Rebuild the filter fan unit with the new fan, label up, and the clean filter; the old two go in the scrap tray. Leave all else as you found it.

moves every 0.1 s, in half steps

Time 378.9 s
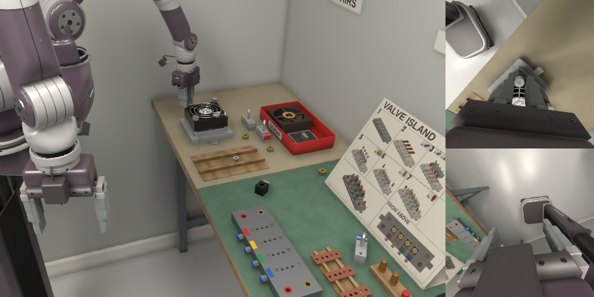C533 R441625385500600500400500493094e422503403 L473675593500600500547500588026e446560565

L499498498500384500500
L497498500499384498500
L497498500499382498500e496502498
L499498498500384500500
L499498498500384500500
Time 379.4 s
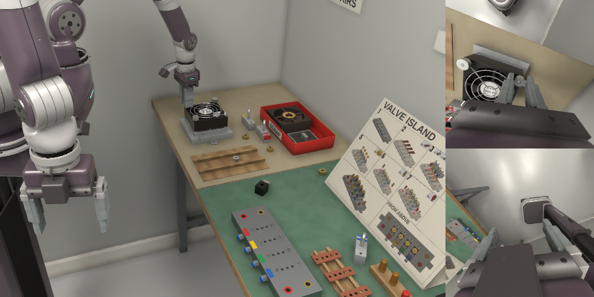C533 R441625385500600500400500493094e422504404 L473675593500600500441500581026e446560564

L499498498500384500500
L497498500500384500500
L497498500499382498500
L499498498499384498500
L499498498500384500500
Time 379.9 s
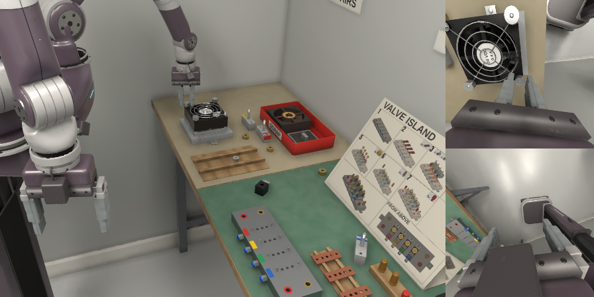C533 R441625385500600500400500493094e422504404 L473675593500600500401500483026e446560565

L499498498500384500500
Re502500499 L497498500500382500500e495504496
L497498500500384500500
L499498498502384499500
L499498498502384499500
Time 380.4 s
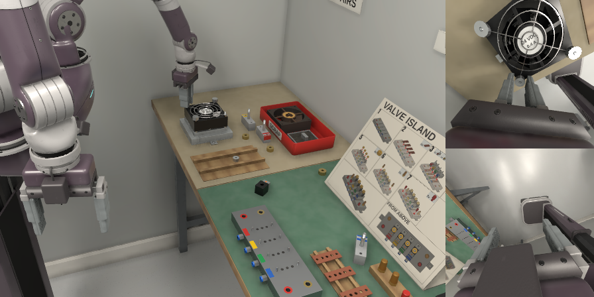C533 R441625385500600500400500493094e422504403 L472675593500600500472500404026e446561564

L500498500499384498500
L498498501499384498500
L497498500500392500500
L499498498500434500500
L499498498500484500474
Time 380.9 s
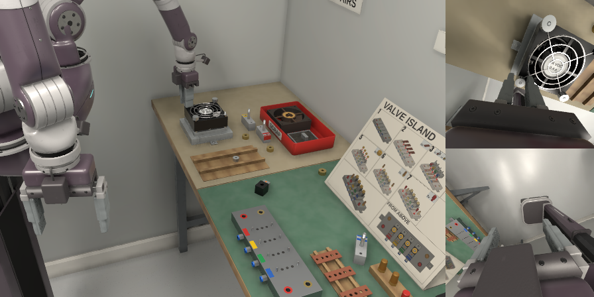C533 R441625385500600500400500493094e422504403 L473675593500600500554500416026e446560565

L499498498500546500500
L499498498500594500500
L498498501502614499500
L498498501502616499500
L498498501500616500500
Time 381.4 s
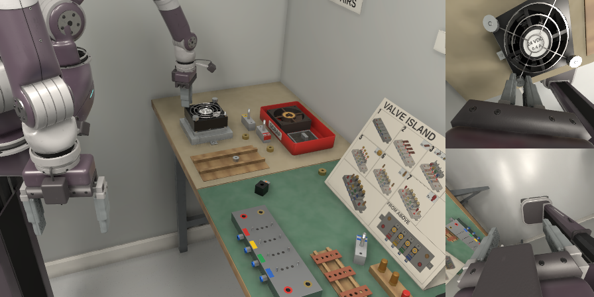C533 R441625385500600500400500493094e422504403 L473675593500600500466500406018e446560565

L498498501501616502500
L498498501502618499500
L498498501500616500500
L498498501500616500500
Re502500499 L498498501502616499500e496504495
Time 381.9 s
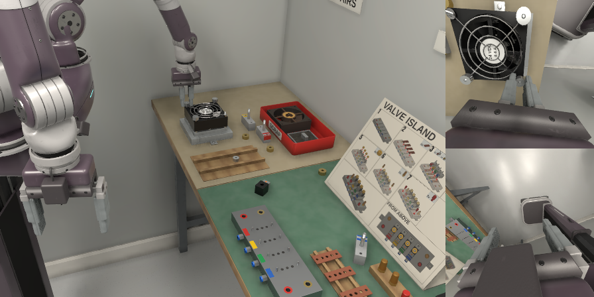C533 R441625385500600500400500493094e422504403 L473675593500600500401500489018e446560565

L498498501502616499500
L498498501502616499500
L498498501502616499500
L498498501500616500500
L498498501501616502500
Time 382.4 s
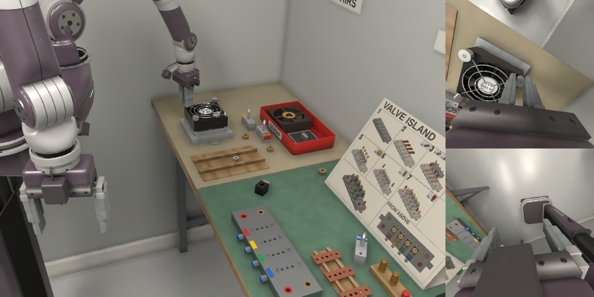C533 R441625385500600500400500493094e422504403 L473675593500600499446500584019e446560564

L498498501502618499500
L497498500500618500500
L496498501501618502500
L496498501503618500500
L498498501502618499500
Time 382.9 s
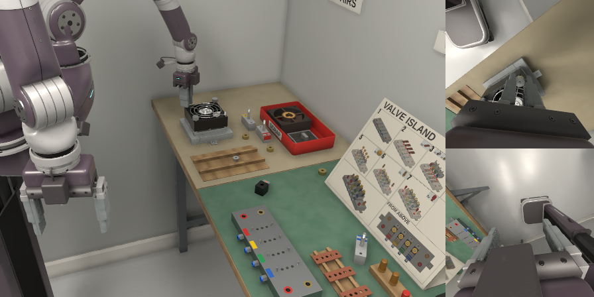C533 R441625385500600500400500493094e422504403 L473675593500600500551500586019e446560565

L498498501500620500500
L498498501500620500500
L500500500500618500500
Re502500499 L499500498502610499500e496504495
L499498498502570499500
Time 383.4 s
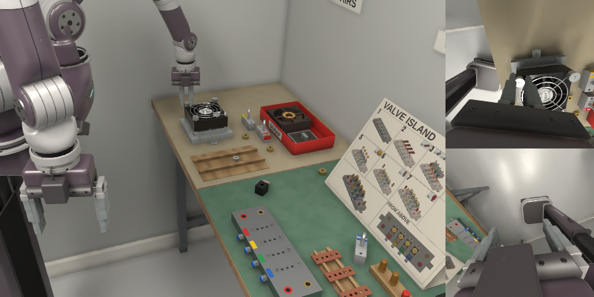C533 R441625385500600500400500493094e422504403 L473675593500600500600500499019e446560565

hold
L497498500500504500500
hold
hold
L499498498500524500500
